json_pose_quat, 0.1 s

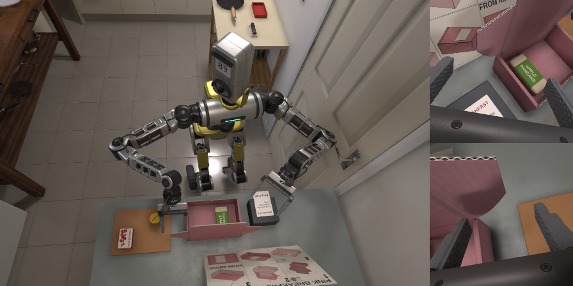R 505 -346 986, 70 -12 -71, -17 -99 0, 77. L 510 22 1071, 47 -65 -61, -81 -58 0, 110. Base. Camera 724 -302 2018, -47 18 -86, 24 97 6
{"right": {"position": [0.505, -0.346, 0.986], "rotation": [0.031, 0.920, -0.080, 0.382], "gripper": 0.077}, "left": {"position": [0.510, 0.022, 1.071], "rotation": [0.203, 0.797, -0.408, 0.396], "gripper": 0.110}, "base": [0.000, 0.000, 0.000]}

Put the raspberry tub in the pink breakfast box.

{"right": {"position": [0.495, -0.405, 0.985], "rotation": [0.032, 0.920, -0.082, 0.382]}, "left": {"position": [0.510, 0.022, 1.070], "rotation": [0.202, 0.798, -0.408, 0.396]}}
